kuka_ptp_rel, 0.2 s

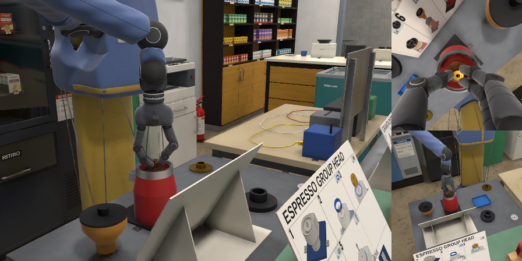R joints 113 48 -131 107 -64 8 -85, 729 -366 190, -1 0 -100, -63 -77 1, 10, tips 0 -18 176, 15 14 177, -15 15 177. Torso joints 734. Base. Camera 1568 -1038 588, -68 68 -28, 71 71 0

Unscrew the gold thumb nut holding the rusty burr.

PTP_REL {A1 1.38, A2 -0.54, A3 -2.31, A4 0.29, A5 1.98, A6 0.51, A7 -20.41}
GRIP(0.0)
